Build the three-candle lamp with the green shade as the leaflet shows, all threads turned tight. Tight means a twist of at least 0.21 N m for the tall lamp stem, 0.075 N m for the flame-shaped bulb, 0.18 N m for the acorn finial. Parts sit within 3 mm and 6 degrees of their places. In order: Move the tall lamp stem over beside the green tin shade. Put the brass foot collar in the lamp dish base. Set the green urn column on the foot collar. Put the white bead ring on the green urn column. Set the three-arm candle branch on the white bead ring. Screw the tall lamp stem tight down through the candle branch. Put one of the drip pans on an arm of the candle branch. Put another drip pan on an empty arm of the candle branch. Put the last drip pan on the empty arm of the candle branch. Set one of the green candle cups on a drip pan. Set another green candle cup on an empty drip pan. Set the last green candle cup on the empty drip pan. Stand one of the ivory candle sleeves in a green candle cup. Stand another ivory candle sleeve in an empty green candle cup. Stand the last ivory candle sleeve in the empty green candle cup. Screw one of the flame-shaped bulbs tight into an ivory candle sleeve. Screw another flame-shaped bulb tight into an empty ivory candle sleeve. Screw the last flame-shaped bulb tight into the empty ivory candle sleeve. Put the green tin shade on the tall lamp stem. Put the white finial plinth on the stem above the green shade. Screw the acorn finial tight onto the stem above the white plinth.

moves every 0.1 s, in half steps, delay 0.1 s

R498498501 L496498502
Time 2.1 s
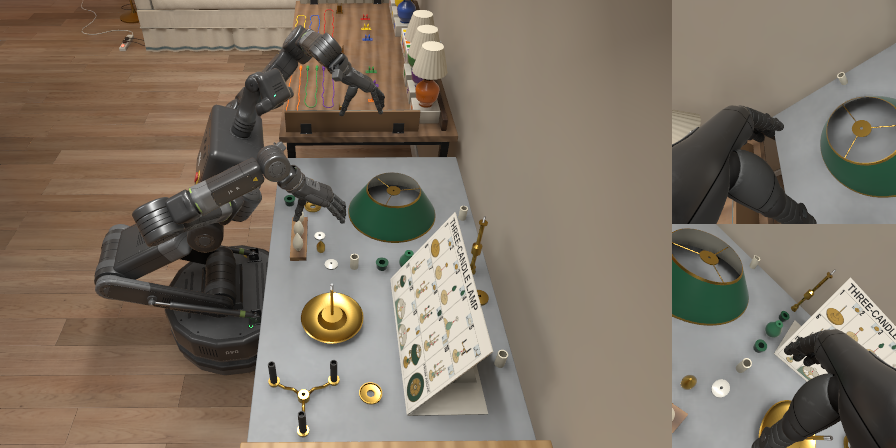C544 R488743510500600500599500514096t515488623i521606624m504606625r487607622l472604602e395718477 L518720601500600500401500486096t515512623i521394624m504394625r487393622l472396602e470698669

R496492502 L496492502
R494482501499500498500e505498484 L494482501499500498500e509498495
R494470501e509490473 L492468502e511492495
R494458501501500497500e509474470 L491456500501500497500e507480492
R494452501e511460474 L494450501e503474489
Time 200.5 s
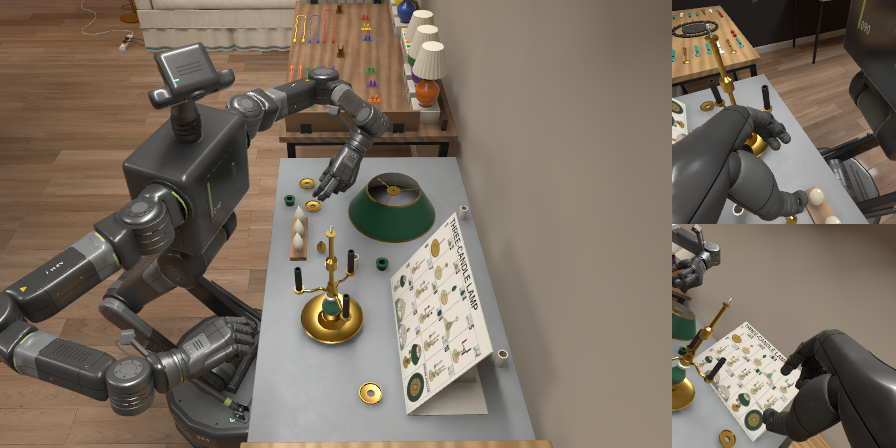C544 R457717392552576539560435546027t515517624i515576626m507544574r490541566l479539559e349699387 L489735530443582508514500599057t515489625i524418625m506417625r490459566l478461559e490708618

L501508511500498500500
hold
hold
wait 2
L504500498
L505500497
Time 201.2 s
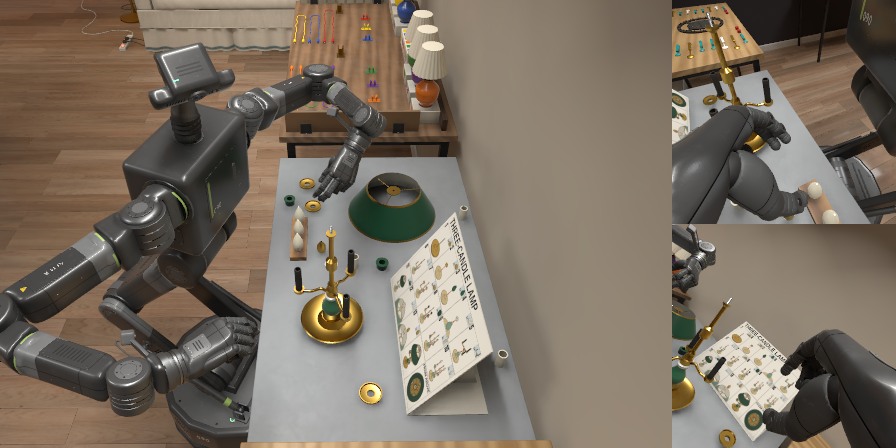C544 R457717392552576539560435546027t515517624i515576626m507544574r490541566l479539559e349699387 L488738533444582506510500599057t515489625i524418625m506417625r490459566l478461559e486707622

hold
hold
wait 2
Le502518495
Le498534496
Le499538494
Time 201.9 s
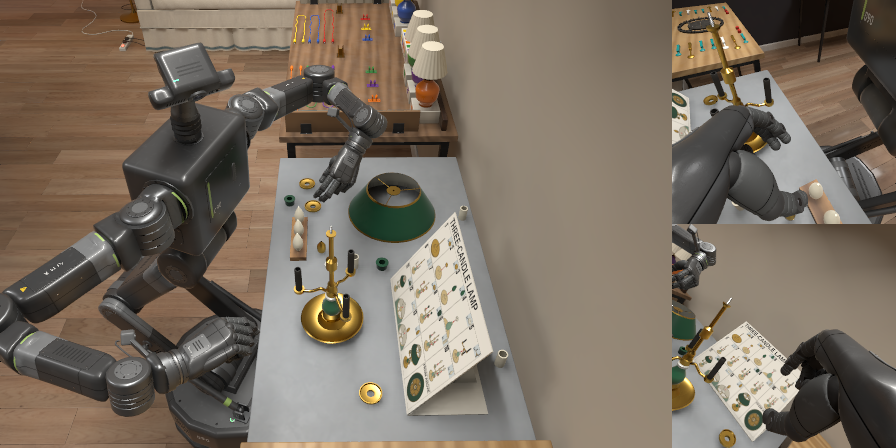C544 R457717392552576539560435546027t515517624i515576626m507544574r490541566l479539559e349699387 L489738532444583506510500599057t515489625i524418625m506417625r490459566l478461559e486709621

Le498540492
Le499544489
Le499548485
Le499554480
Le499558476
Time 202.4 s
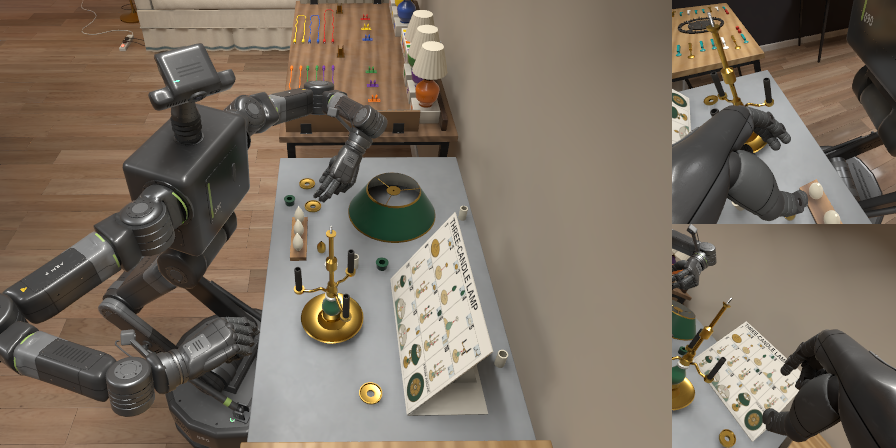C544 R457717392552576539560435546027t515517624i515576626m507544574r490541566l479539559e349699387 L489738532444582506510500599057t515489625i524418625m506417625r490459566l478461559e486720619

Le499564471
Le499568462
Le498570456
Le498570449
Le499570442
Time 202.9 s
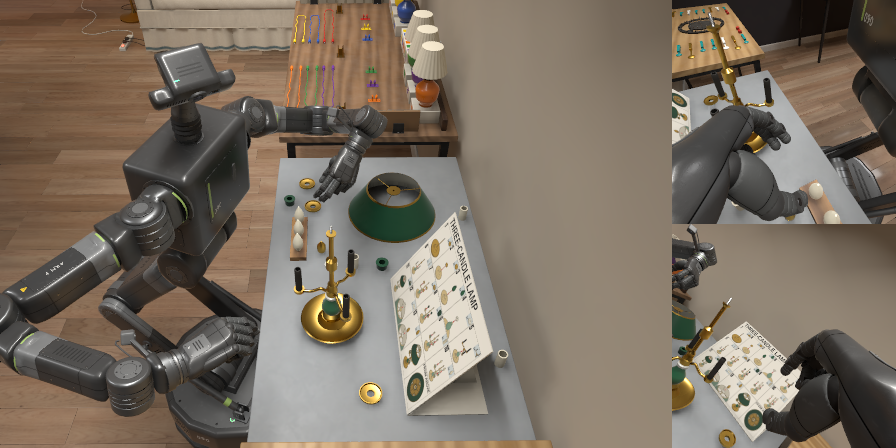C544 R457717392552576539560435546027t515517624i515576626m507544574r490541566l479539559e349699387 L489738532444583506510500600057t515489625i524418625m506417625r490459566l478461559e485736610

Le499552454
hold
L501500502
hold
hold
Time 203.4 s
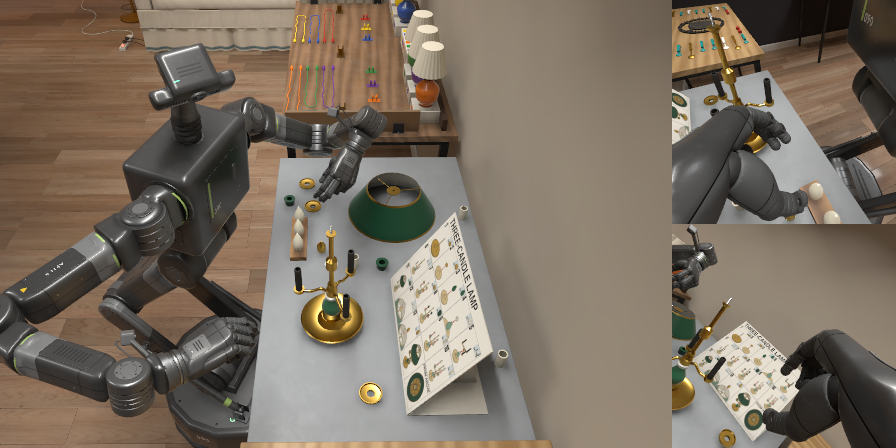C544 R457717392552576539560435546027t515517624i515576626m507544574r490541566l479539559e349699387 L489738532444582506510500600057t515489625i524418625m506417625r490459566l478461559e485747602

hold
L502502504
L502508508500498500500e490490521
L499520521500494500500e471478549
L496532536500490500500e452466572
L495546552500486500500e430450592
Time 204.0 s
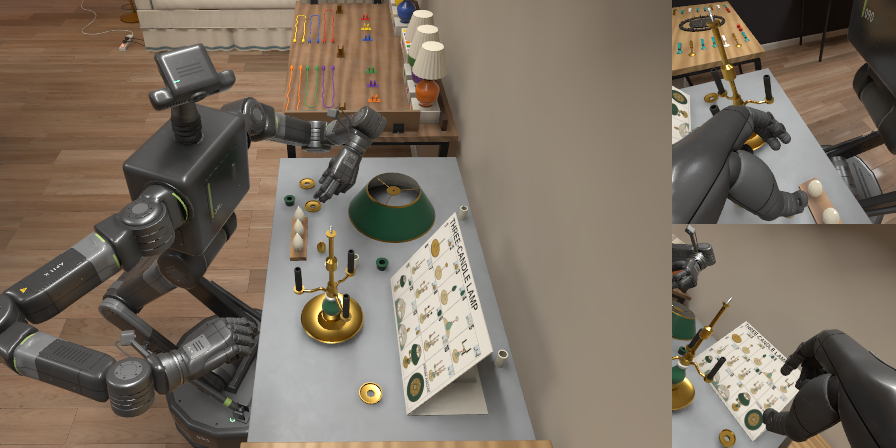C544 R457717392552576539560435546027t515517624i515576626m507544574r490541566l479539559e349699387 L489740534444582505508500600057t515489625i524418625m506417625r490459566l478461559e482745607

L494556562500482500500e414438596
L493560564499480498500e407452577
L495562564499482498500e408486548
L495564564501482497500e406514524
L494570571502480499500e399532509
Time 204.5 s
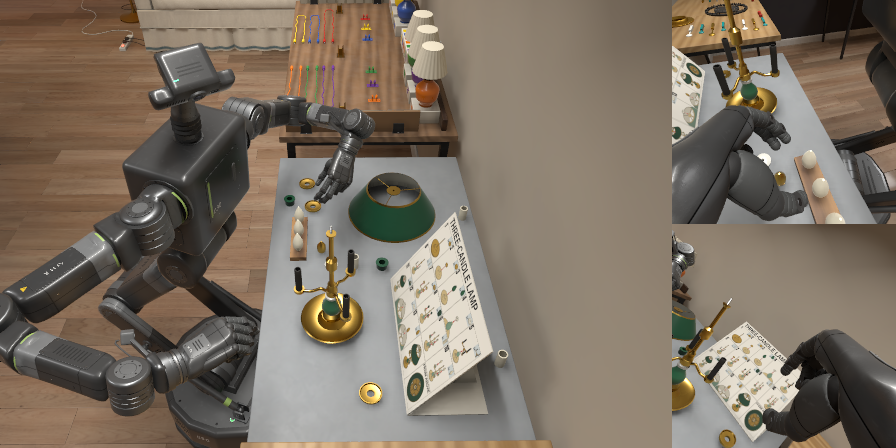C544 R456717392552576539560435546027t515517624i515576626m507544574r490541566l479539559e349699387 L487754549444583496493501600057t515489625i524418625m506417625r490459566l478461559e460734626

L491582583502476499500
L488592594502472499500
L487594597502472499500
L487592592502474499500
L489586587502476499500
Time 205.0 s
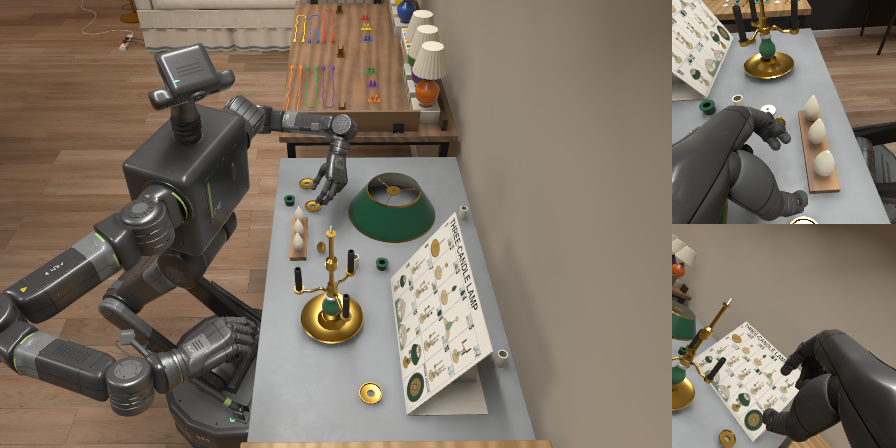C544 R456717392552576539560435546027t515517624i515576626m507544574r490541566l479539559e349699387 L484776571448584483470501596057t515489625i524418625m506417625r490459566l478461559e432743625

L490572573502480499500
L494554555502484499500
L498536535502490499500
L500520518
L501508506501498502500
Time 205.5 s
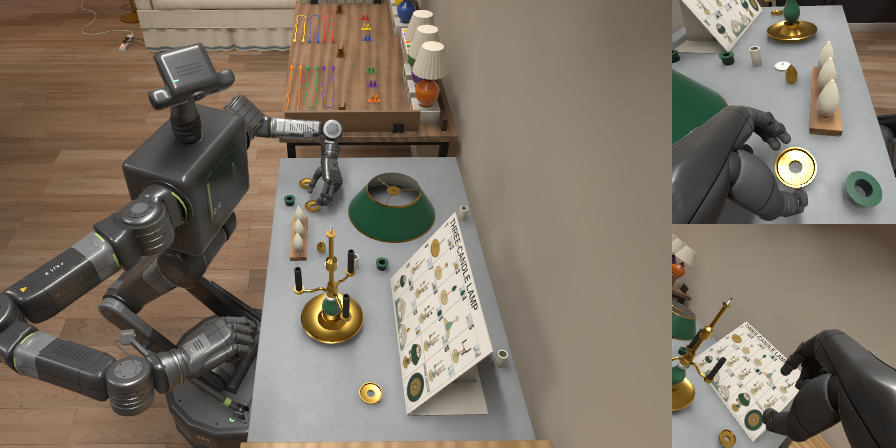C544 R457717392552576539560435546027t515517624i515576626m507544574r490541566l479539559e349699387 L482793588453585475454500589057t515489625i524418625m506417625r490459566l478461559e421746622

hold
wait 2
Lt500501500i500498501
Lt500506501i498493502m499510497
Lt500514501i495487501m499529481
Lt500519499i494482498m500536462
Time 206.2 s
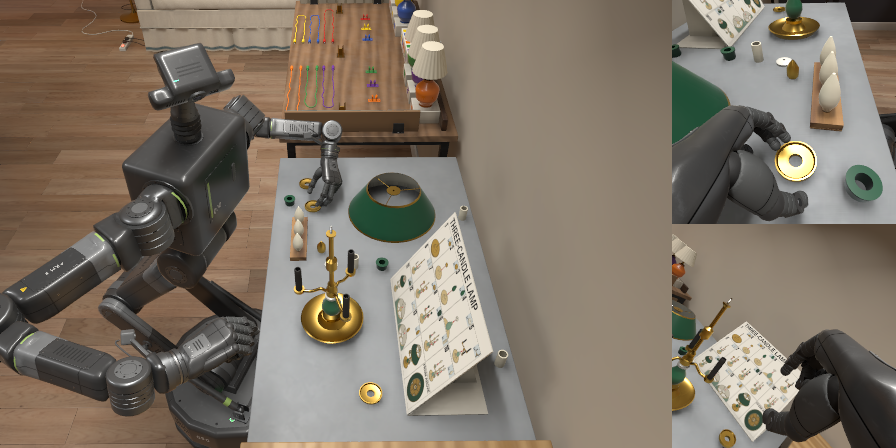C544 R457717392552576539560435546027t515517624i515576626m507544574r490541566l479539559e349699387 L481794588452584475454500589059t515491625i523414626m506419624r490459566l478461559e421746622

Lt500516497i494485497m501526459
Lm501511473
hold
Lm500501494
Lt500501500i499500500m500500496
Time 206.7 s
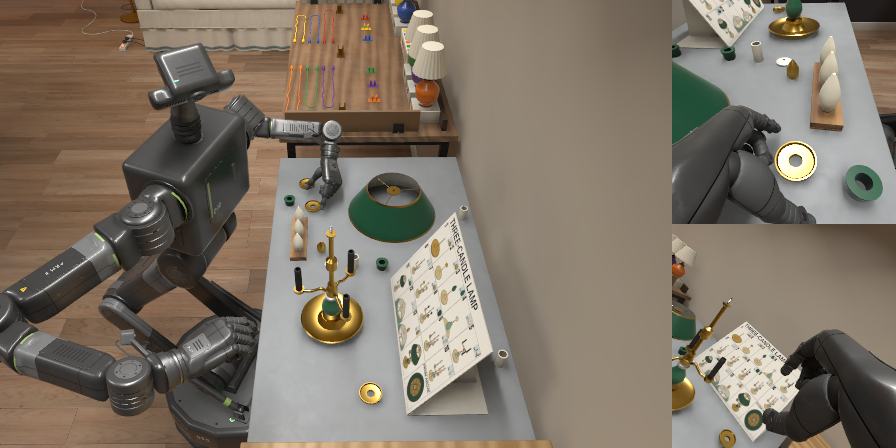C544 R457717392552576539560435546027t515517624i515576626m507544574r490541566l479539559e349699387 L481794588452584475454500589071t515511623i516394624m506457579r490459566l478461559e421746622

hold
hold
hold
L499498494t500491501i500503501
L496498488501500497500t500485502i500509502
L493500486t500485499i500511501
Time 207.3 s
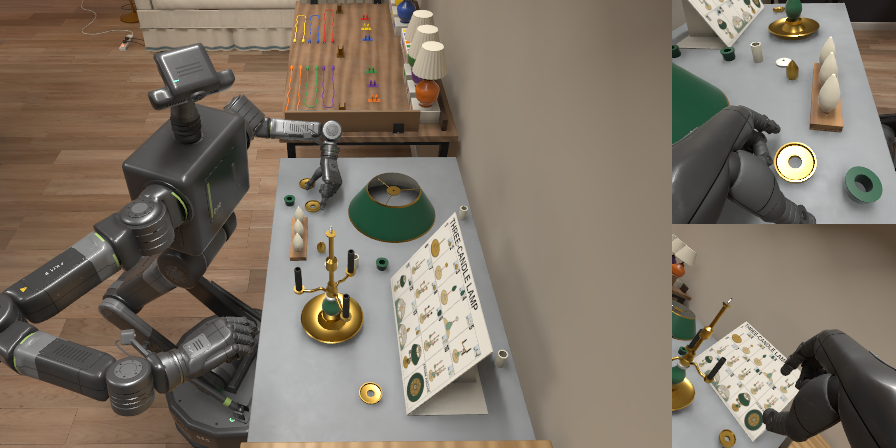C544 R457717392552576539560435546027t515517624i515576626m507544574r490541566l479539559e349699387 L481794588452584475454500589066t515507624i515396624m506457575r490459566l478461559e420746621

L493500486t500487493i500512499
L494502485t500491491i500511493
L495504487t500497494
L497508490t500498495i500505492
L498510492t500497498i500501500m500500499
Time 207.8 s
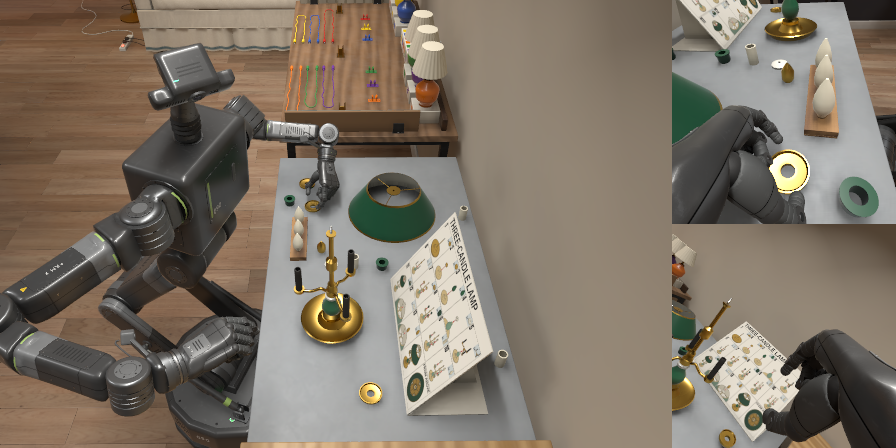C544 R457717392552576539560435546027t515517624i515576626m507544574r490541566l479539559e349699387 L479794584453585476454500589040t515491616i515415619m506457575r490459566l478461559e418746620

L499514494t500493498i500505501m500500498r500500498l501500499
L501516497t498500499i500501497m500499500r500501500l501500501
L502518499t500502499
L502518499m500500501r500500501l500500501
L500516500
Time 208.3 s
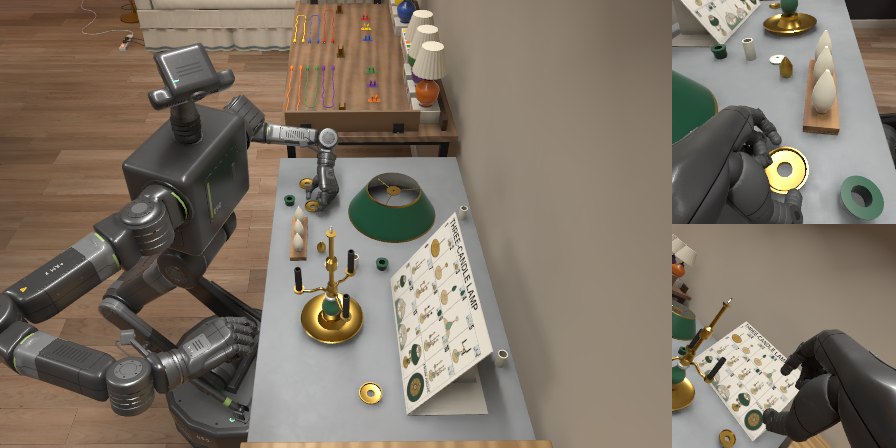C544 R457717392552576539560435546027t515517624i515576626m507544574r490541566l479539559e349699387 L479799583453585476454500589037t515488613i515418615m506456574r490460566l479461560e418748619

L501510502
L503504501
hold
L502500499
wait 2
L500502500t501495493i501505493
L499504498
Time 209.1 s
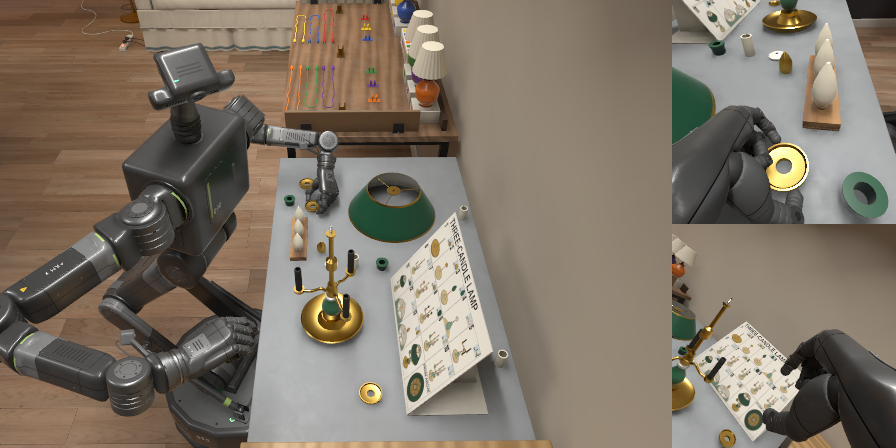C544 R457717392552576539560435546027t515517624i515576626m507544574r490541566l479539559e349699387 L479801583453585476454500589037t515489613i515417614m506457575r490460566l479461560e418748619

L497506499i501505495
L497506499t500496498i500504499
Lt500499500i500503500m500500499r500500499
L500502500500502500500t499496500i500505499m500500497r500500497l500500498
Lt499494500i501508499l501500497
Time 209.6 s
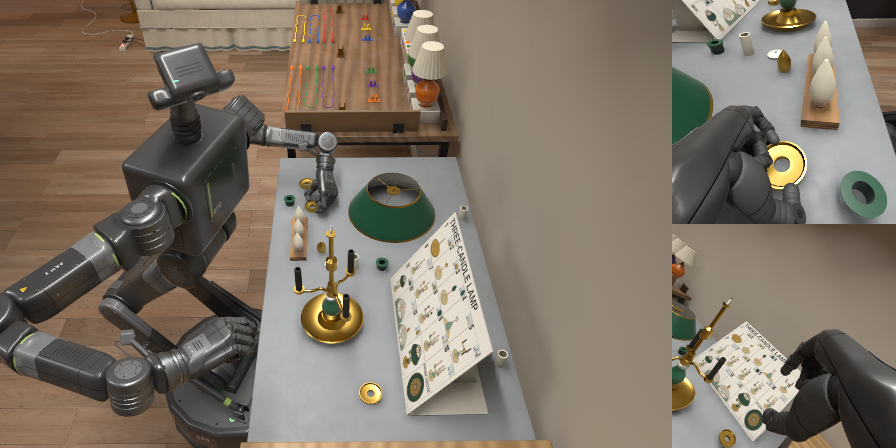C544 R457717392552576539560435546027t515517624i515576626m507544574r490541566l479539559e349699387 L478801583454585475454500589030t517484607i516421608m506457574r490460566l479461560e417749618

L502502499500500500500t499494499m500500497r500500497
Lm500500497r500500497l501499497
Li501507499m500500497r500500497
hold
Lt499493499m500500497r500500497l500500498
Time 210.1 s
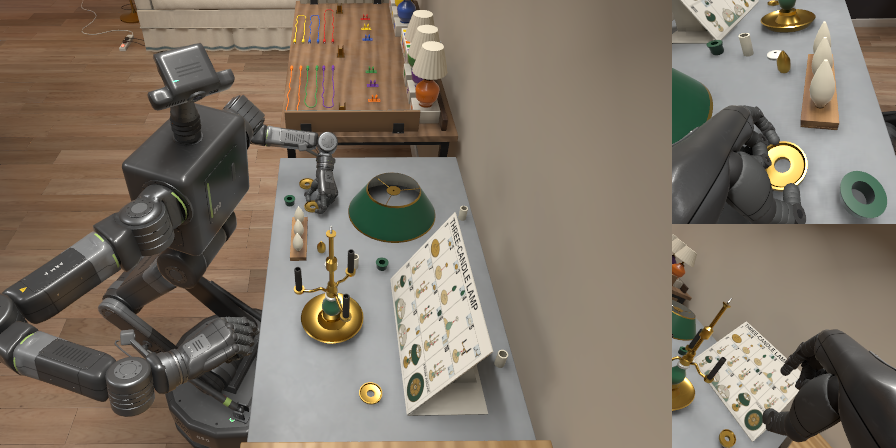C544 R457717392552576539560435546027t515517624i515576626m507544574r490541566l479539559e349699387 L478801583454585476454500589030t517484608i516421608m506456569r490460561l479460555e417749618

hold
Lm500500497r500499497l500500498
L500498500
L500486500m500500497l500499498
L502470499m500499498r499499499
L504452495
